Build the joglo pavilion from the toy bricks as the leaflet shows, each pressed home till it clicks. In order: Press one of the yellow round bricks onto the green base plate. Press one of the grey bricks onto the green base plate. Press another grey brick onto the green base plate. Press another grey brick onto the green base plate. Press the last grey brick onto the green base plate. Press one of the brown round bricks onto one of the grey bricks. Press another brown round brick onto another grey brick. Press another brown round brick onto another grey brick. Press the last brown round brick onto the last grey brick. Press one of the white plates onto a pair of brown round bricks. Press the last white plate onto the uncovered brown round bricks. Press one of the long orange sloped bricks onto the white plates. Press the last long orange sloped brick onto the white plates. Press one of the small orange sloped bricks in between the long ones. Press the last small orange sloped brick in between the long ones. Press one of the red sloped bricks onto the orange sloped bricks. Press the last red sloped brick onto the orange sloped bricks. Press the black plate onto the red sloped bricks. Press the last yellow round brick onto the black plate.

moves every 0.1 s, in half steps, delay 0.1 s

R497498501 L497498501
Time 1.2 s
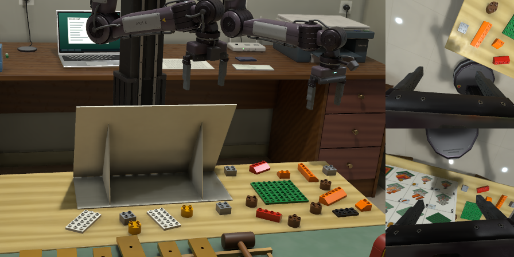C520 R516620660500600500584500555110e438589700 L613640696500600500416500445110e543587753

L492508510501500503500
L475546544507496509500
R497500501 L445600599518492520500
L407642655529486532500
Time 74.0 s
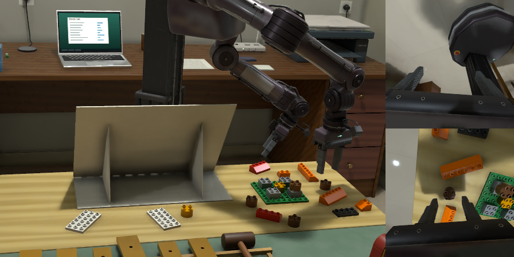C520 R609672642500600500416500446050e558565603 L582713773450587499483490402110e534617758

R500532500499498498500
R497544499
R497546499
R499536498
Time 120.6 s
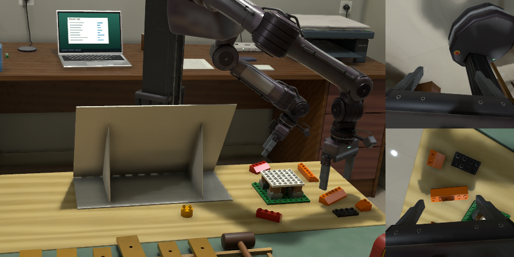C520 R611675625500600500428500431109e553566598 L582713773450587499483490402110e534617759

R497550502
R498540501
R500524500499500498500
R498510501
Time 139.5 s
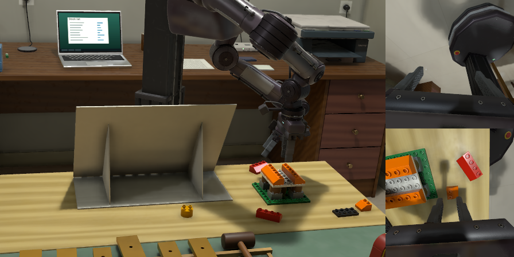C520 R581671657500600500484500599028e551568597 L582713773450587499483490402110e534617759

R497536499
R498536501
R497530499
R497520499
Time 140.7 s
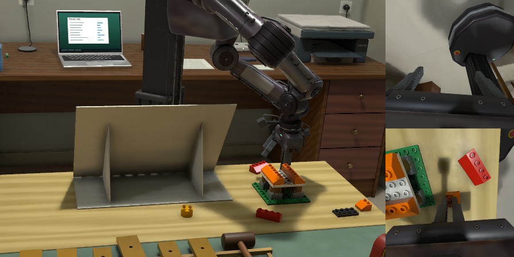C520 R581681657500600500484500599009e551573600 L582713773450587499483490402110e534617759

hold
hold
R497480499
R497456499e502474489
R499432498e503462483
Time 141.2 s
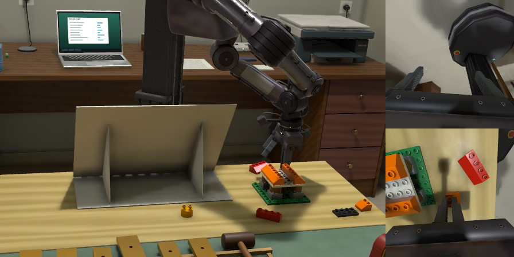C520 R581678656500600500484500599008e551572599 L582713773450587499483490402110e534617759

R495416493e496458476
R486422473500496500500e481456465
R479438449500494500500
R471456426500492500500
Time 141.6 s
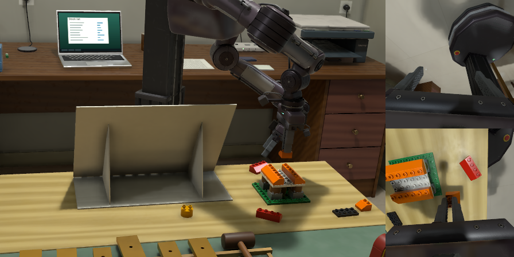C520 R579661652500600500482500598008e549563594 L582713773450587499483489402110e534617759

R465472417500490500500
R471496433500492500500
R482514456498494501500
R490520478
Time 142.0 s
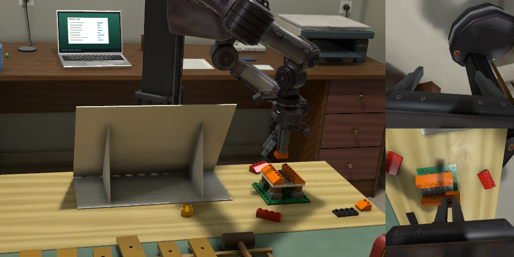C520 R573657637500600500477500597008e534557583 L582713773450587499483490402110e534617759

R497518492
hold
hold
hold
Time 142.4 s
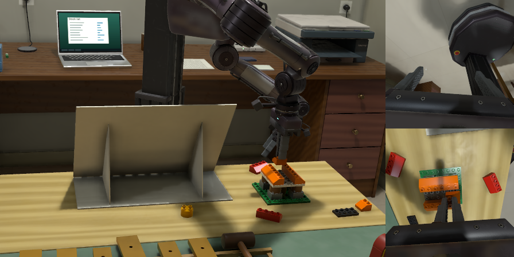C520 R572661635500600499476500597008e533558582 L582713773450587499483490402110e534617759

R498512501
R500524500
R500528500e505510504
R500524500e505508504
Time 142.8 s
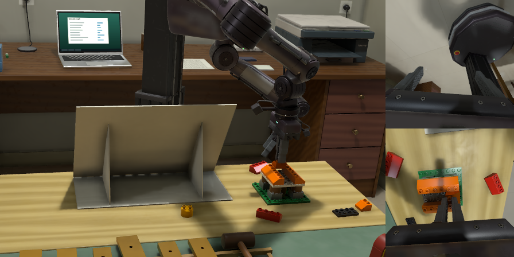C520 R573664635500600499476500597009e533559583 L582713773450587499483490402110e534617759

R498516501e504504502
R498508501
R498504501
hold
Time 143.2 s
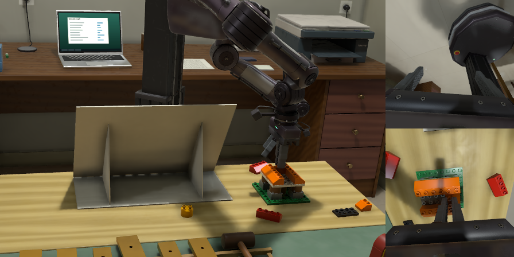C520 R573667634500600499475500597008e534560584 L582713773450587499483490402110e534617759

hold
R498508501
R498512501
R498516501
R498518501
R498516501
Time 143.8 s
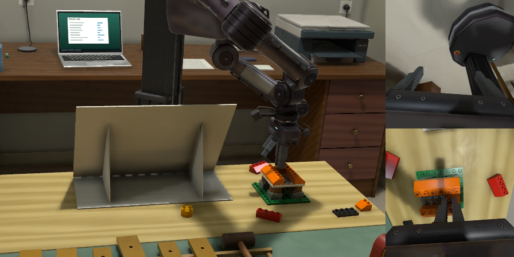C520 R573668635500600499475501597008e534561584 L582713773450587499483490402110e534617759

R498514501502500499500
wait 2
R498506501
R498500501500500500514
hold
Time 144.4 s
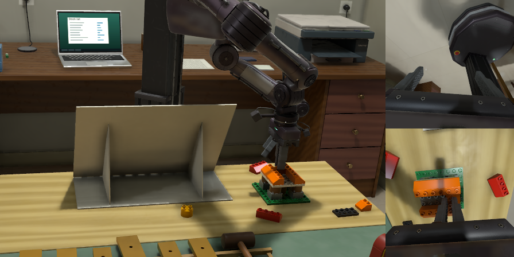C520 R573668634500600499475501597009e534561584 L582713773450587499483490402110e535617759

hold
R496498501
R496496501
R498480501
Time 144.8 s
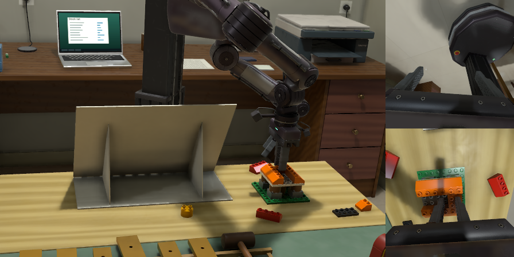C520 R573668634500600500475500597023e534561584 L582713773450587499483490402110e534617759

R504462499500498500505
R514454495500488500500
R526456492500476500500
R549470483500460500500e523476506
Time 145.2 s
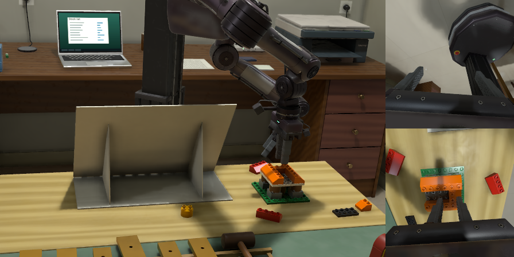C520 R574661634500600500471500596028e533558583 L582713773450587499483490402110e534617759

R568488475500446500500e535478512
R578498473500438500500e545480520
R580500472500436500500
R580504472500434500500
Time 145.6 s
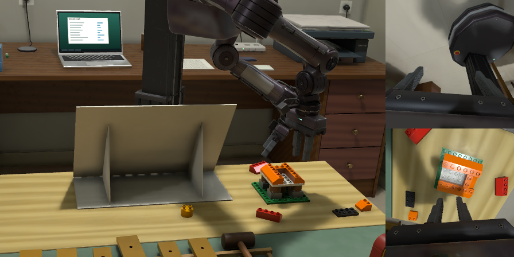C520 R588658629500600500438500578028e540553585 L582713773450587499483490402110e534617759

R580508472500434500500
R580512472499434498500
R580516472499434498500
R579520470499434498500
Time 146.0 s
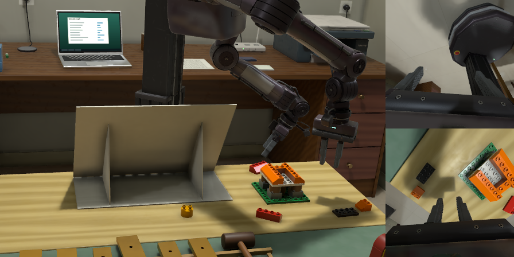C520 R606660622500600500407500538028e551552592 L582713773450587499483490402110e534617759

R577524471500436500500e561504565
R571528473500440500500e559514571
R566526476499446498500
R545528484499462498500
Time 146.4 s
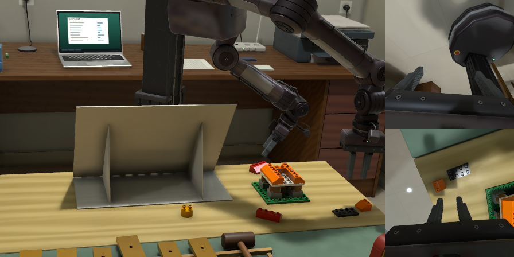C520 R624665616499600500401499490028e564553606 L582713773450587499483490402110e534617759

R526526489499478498500e517540546
R510516493499490498500e505530525
hold
hold
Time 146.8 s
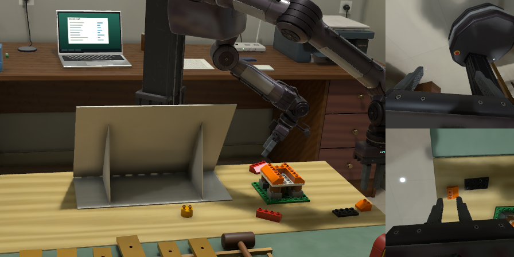C520 R632671614500600500405499470028e568560615 L582713773450587499483490402110e534617759

R494498499
R496500501
R496512501
R496524501
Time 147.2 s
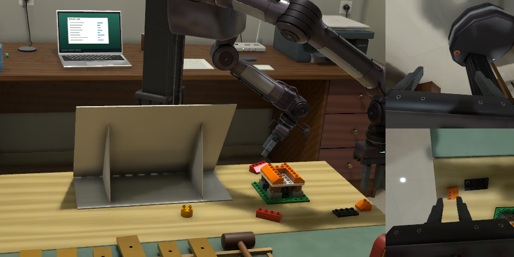C520 R632671613500600499405500470028e568560615 L582713773450587499483490402110e534617758

R494532499
R496536501502502499500
R496530501
R496518501
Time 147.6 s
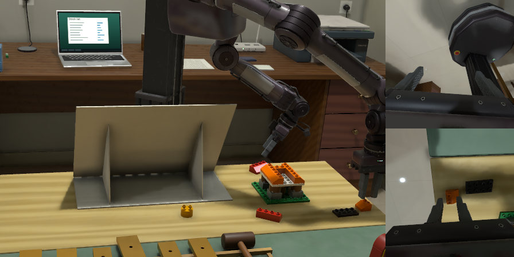C520 R631678613500600500404500471028e569566619 L582713773450587499483490402110e534617759

R496508501
hold
hold
R497496499500500500473
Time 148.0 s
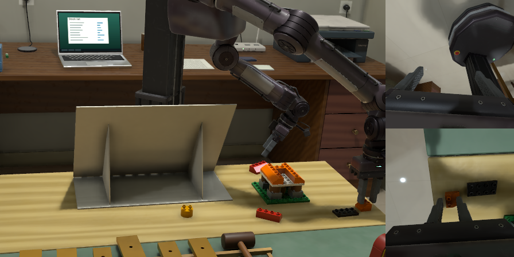C520 R631681613500600500404500471028e569568621 L582713773450587499483490402110e534617759

hold
R496498501
hold
hold
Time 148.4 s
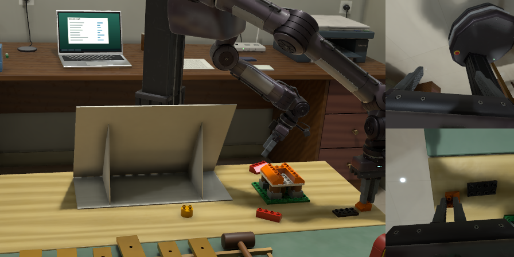C520 R631681613500600500404500471009e569569622 L582713773450587499483490402110e534617759

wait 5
R494498499
R493498500
hold
hold
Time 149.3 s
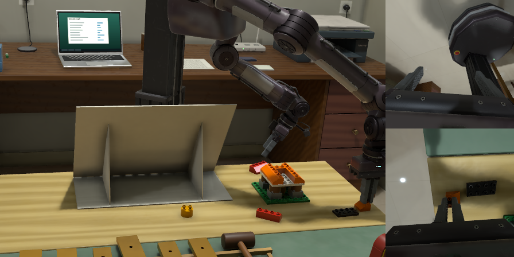C520 R631681613500600500404500471008e568568621 L582713773450587499483490402110e534617759

hold
R497480499
R496460501499498498500
R490438500499494498500
R481430501500488500500
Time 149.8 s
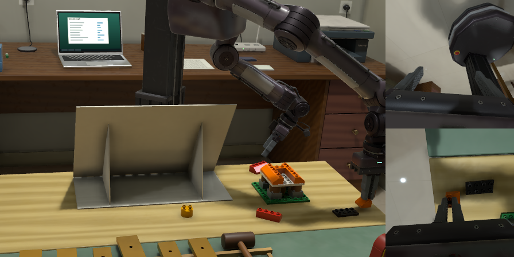C520 R631677613500600500405500470008e568564617 L582713773450587499483489402110e534617759

R463440506501474502500
R442456511501458502500
R429464513500446500500
R420468514501440502500
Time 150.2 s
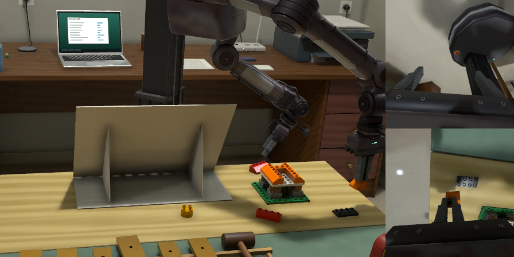C520 R623664614500600500413500452008e562551603 L582713773450587499483489402110e534617758

R416472516501438502500e458468453
R418476515501436502500e456476457
R418480515501436502500e452490458
R418484515500436500500e444506458
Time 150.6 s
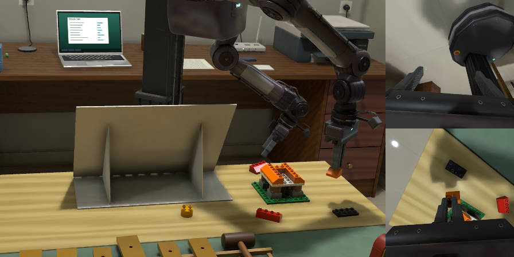C520 R606658617500600500445500417008e552543592 L582713773450587499483490402110e534617758

R418488515500436500500e447504466
R417492513501438502500e450502469
R423496514501440502500e454502476
R430500514500446500500e458510481 Le503498501
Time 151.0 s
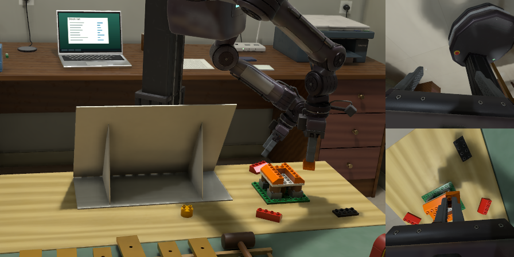C520 R588655621500600500491500400008e539543584 L582713773450587499483490402110e534618759

R450512508500460500500e470518489
R467524505500476500500e484522494
R483522504500488500500
R494516502500494500500
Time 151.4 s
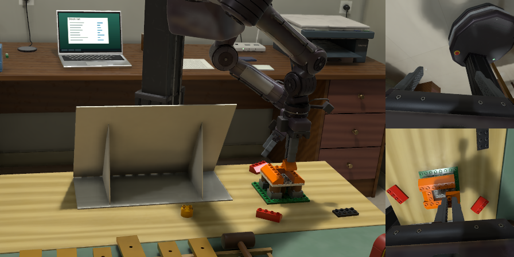C520 R576658623500600500522500403008e532546581 L582713773450587499483490402110e534618759

R498510501
hold
hold
hold
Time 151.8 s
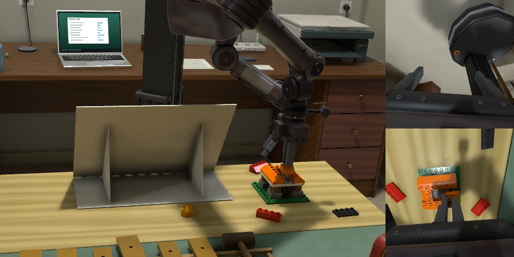C520 R575660623500600500525500403008e532548581 L582713773450587499483490402110e534618759

hold
R498498501
R501498502
hold
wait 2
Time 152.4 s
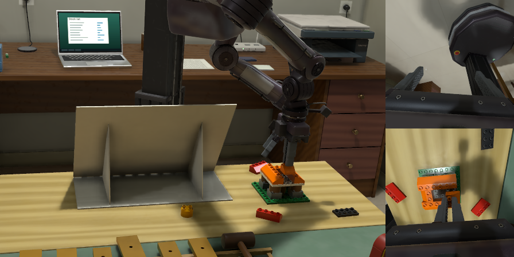C520 R576660623500600500525500403008e532548581 L582713773450587499483490402110e534618759

R499504506
R500510510498500501500
R501518509
R501524504
R498522501
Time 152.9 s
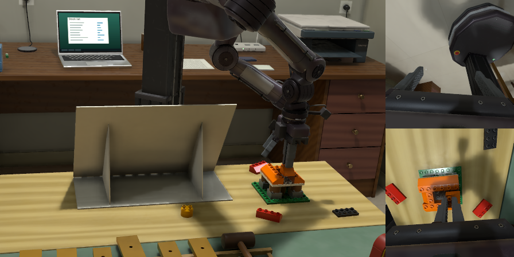C520 R576663624499600500525500403008e535549582 L582713773450587499483490402110e534618759

R498518501
R498510501
R498506501
hold
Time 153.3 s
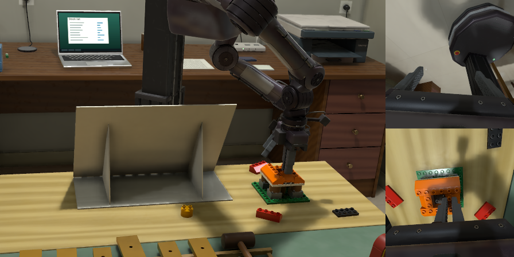C520 R576667624499600500525500403008e536551583 L582713773450587499483490402110e534618759

R498502501
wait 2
R498506501
R498512501
R498516501
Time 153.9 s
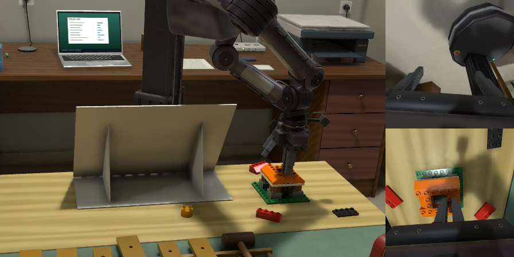C520 R576667624499600499525499403008e536552583 L582713773450587499483490402110e534617759

R498518501
hold
hold
R498516501
R498518501
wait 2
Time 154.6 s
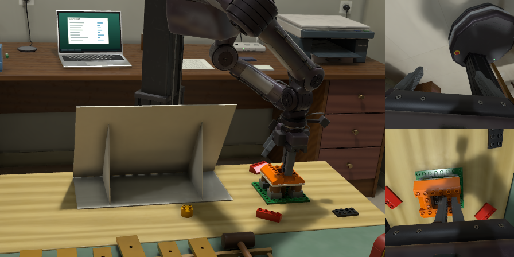C520 R576668624499600499525499403008e536552583 L582713773450587499483490402110e534618759

R498522501
R498524501
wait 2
R497512499
R498502501501500502514
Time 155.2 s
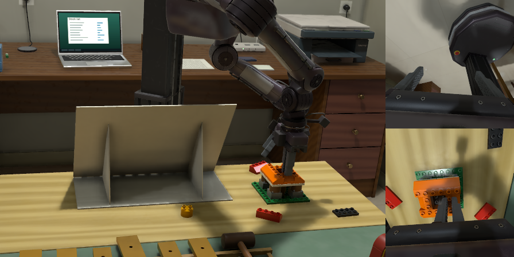C520 R576668624500600499525499403008e536552583 L582713773450587499483490402110e534618759

R498500501
hold
R496498501
R497494502
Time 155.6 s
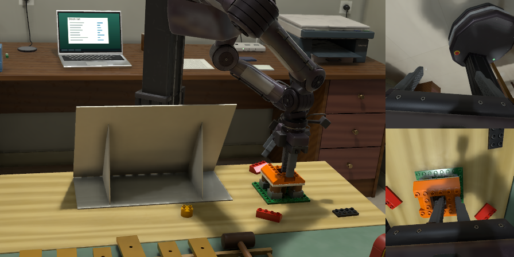C520 R576668624499600500525500403022e536552583 L582713773450587499483490402110e534618759

R497482502
R498468504500502500540
R497458509500508500540
R493458522500516500540
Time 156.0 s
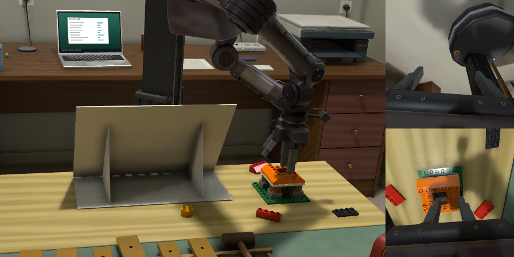C520 R576663625499600500524500403044e535550582 L582713773450587499483490402110e534618759

R488472540500528500531
R481490557500540500500e522508511
R477504569500548500500e531520517
R477510576499554498500e539530524
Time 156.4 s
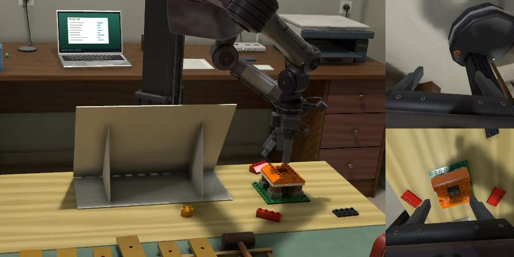C520 R573659634499600500499500400082e536550583 L582713773450587499483490402110e534617759

R475514580499556498500e542536529
R475516580500556500500e543540534
R477520579500556500500e542548539
R477524576499556498500e539550543
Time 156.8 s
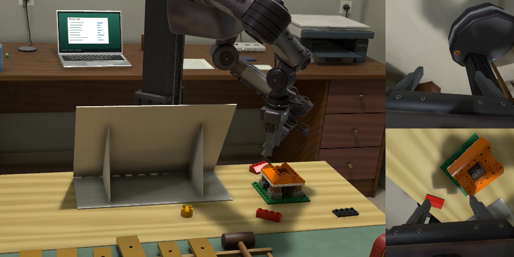C520 R568662652499600500458500409082e545557589 L582713773450587499483490402110e534617759

R479530568499550498500e533548541
R481534557500542500500
R486534536500528500500
R494528519502516499500
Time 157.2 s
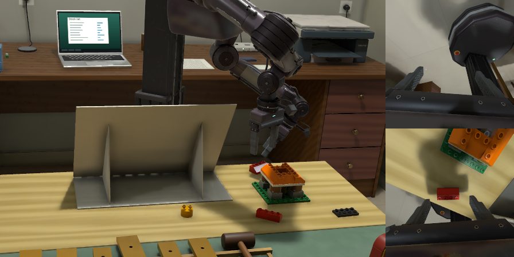C520 R564669666500600500429499430082e552569599 L582713773450587499483490402110e534617759

R496516508
hold
R499500498500500500500
hold
R497502499
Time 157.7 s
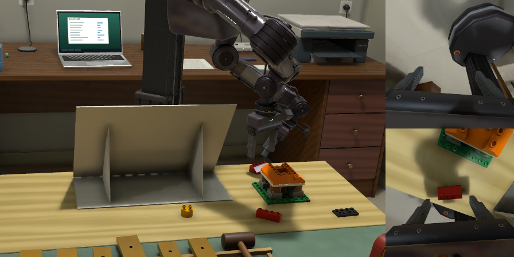C520 R563672668500600500426500433082e552572601 L582713773450587499483490402110e534617759

R497514499
R499530498
R499542498
R499546498
